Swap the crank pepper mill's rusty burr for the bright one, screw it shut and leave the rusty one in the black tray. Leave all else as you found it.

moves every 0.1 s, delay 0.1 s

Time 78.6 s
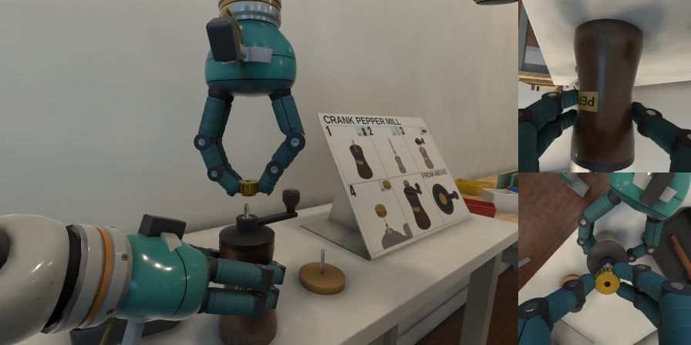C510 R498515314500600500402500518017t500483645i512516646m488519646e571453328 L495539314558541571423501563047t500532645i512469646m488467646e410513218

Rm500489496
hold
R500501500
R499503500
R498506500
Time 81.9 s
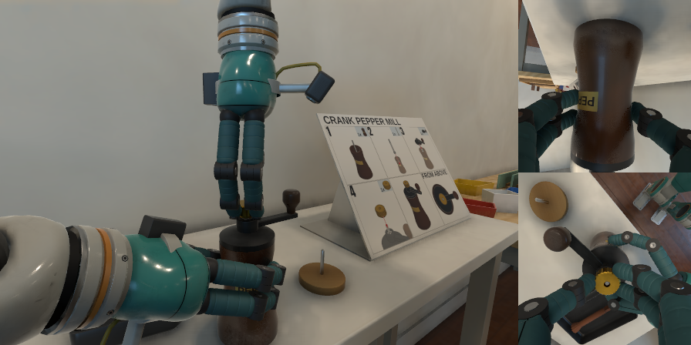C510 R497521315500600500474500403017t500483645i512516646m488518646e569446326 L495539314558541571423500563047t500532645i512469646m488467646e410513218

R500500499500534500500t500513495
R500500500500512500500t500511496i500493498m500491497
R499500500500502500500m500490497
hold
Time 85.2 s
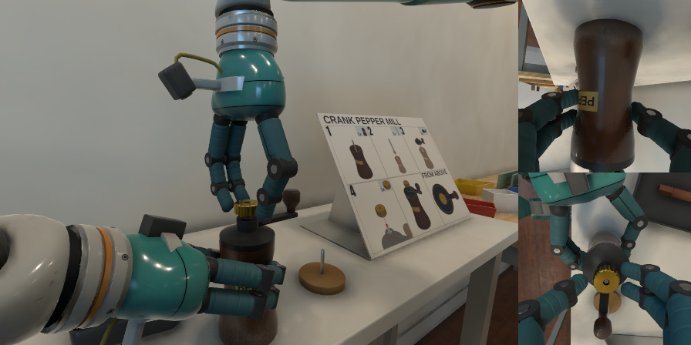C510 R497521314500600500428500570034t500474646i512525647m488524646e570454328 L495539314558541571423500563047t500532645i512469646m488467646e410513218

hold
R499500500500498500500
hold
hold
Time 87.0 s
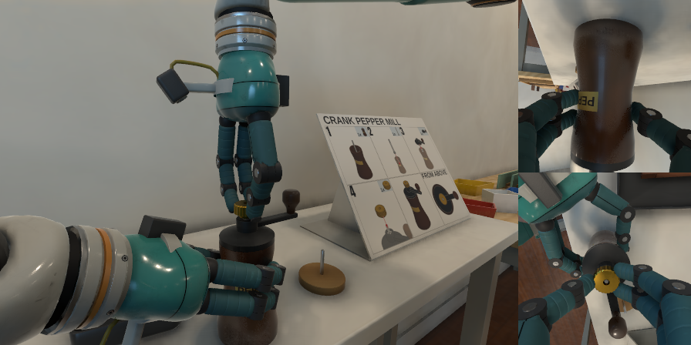C510 R497521314500600500470500595017t500483645i512517646m488516646e569453328 L495539314558541571423500563047t500532645i512469646m488467646e410513218

R499499501501560501500
R499500501500560500500
R499500501500560500500
R500499502500560500500e500496499
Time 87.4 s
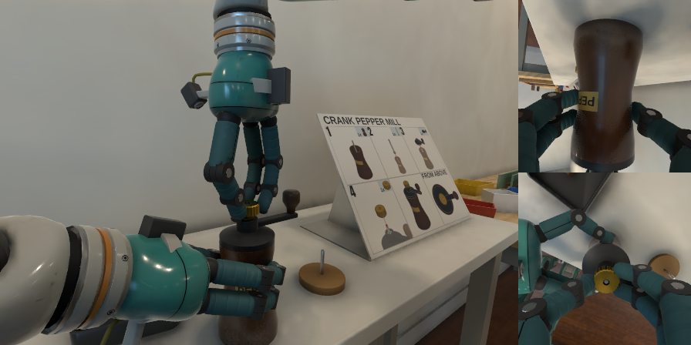C510 R497521314500600500556500583017t500483645i512517646m488516646e569452328 L495539314558541571423500563047t500532645i512469646m488467646e411513218

R500499502500559500500
R500500502500560500500
R500500502501560500500e500494498
R501500502501559500500
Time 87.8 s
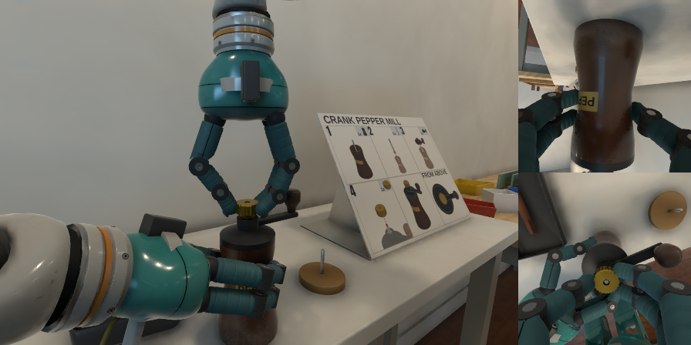C510 R496521314500600499600500508017t500483645i512517646m488516646e569450328 L495539314558541571423500563047t500532645i512469646m488467646e410513218

R501500501500559500500
R501500501500560500500
R501500501500560500500e501494498
R502499501500560500500
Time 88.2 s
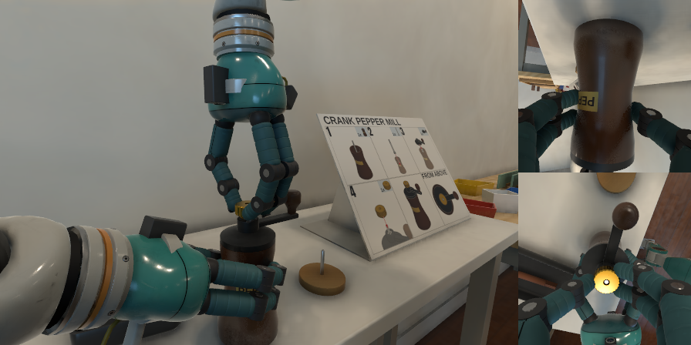C510 R496521314500600500569500427017t500483645i512517646m488516646e569449327 L496539314558541571423500563047t500532645i512469646m488467646e411513218

R502499501500560500500
R501500501501560500500
R501500500501560500500e500493498
R501500500500560501500
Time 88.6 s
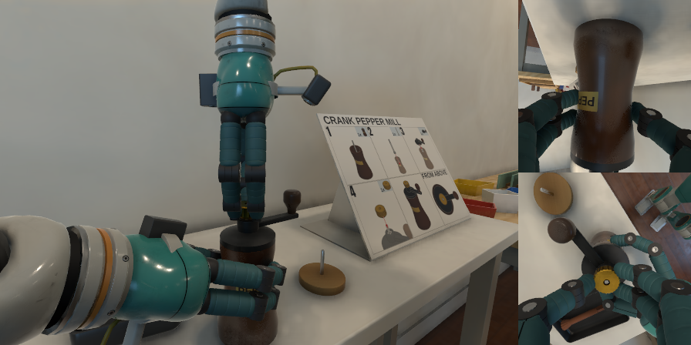C510 R497521315500600500486500401017t500483645i512517646m488516646e569447326 L495539314558541571423500563047t500532645i512469646m488467646e411513218

R501499500500556501500
R501499499500535500500
hold
hold
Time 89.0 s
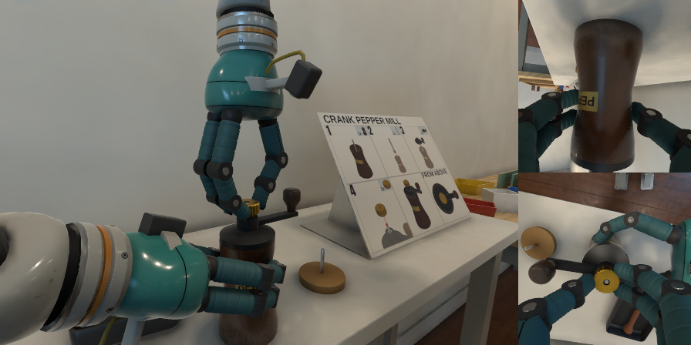C510 R497521315500600500429500430017t500483645i512517646m488516646e569445326 L495539314558541571423500563047t500532645i512469646m488467646e410513218

hold
R500500500500502500500t500508497i500493497m500495498
R500500500500503500500t500501500i500499500m500499500
R500499500500500500500t500499500i500501500m500501500
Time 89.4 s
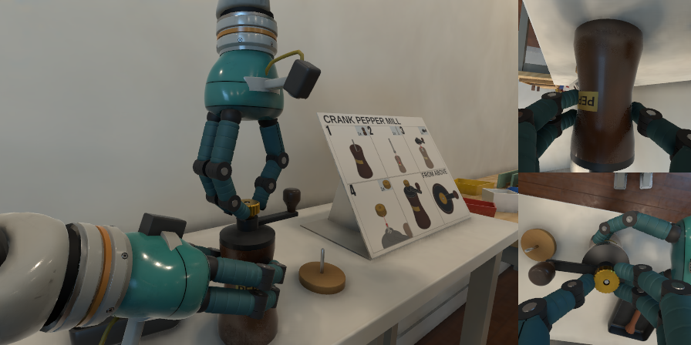C510 R497521315499600500428500431018t500482645i512518646m488516646e569445326 L495539314558541571423500563047t500532645i512469646m488467646e410513218

R500499500500494500500t500498500i500503500m500503500
R500500500500473500500t500497500i500504500m500504500e500498499
R500500500500452499500t500495500i500506500m500506500
R500500500500442499500i500504500
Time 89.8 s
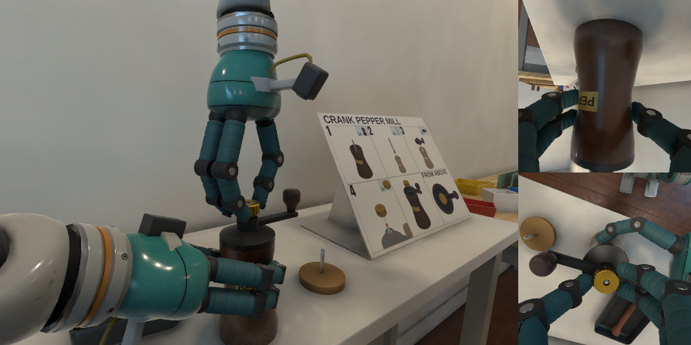C510 R497521315499600500449500414025t500479645i512521647m488520646e569445326 L495539314558541571423500563047t500532645i512469646m488467646e410513218

R500501500500441499500t500497500
R499500501500441500500
R499500500500440500500t500499500e500503501
R499500500500440500500
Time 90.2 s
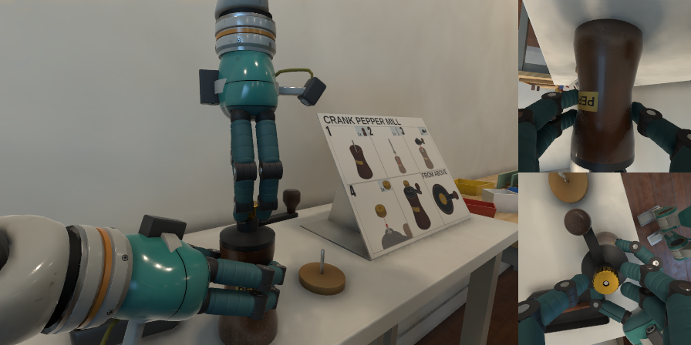C510 R497521315500600500535500406032t500475645i512524647m488524646e569447326 L495539314558541571423501563047t500532645i512469646m488467646e410513218

R499500499500441500500
R500501500500441499500e499503501
R500500500500440499500
R500500500500440500500
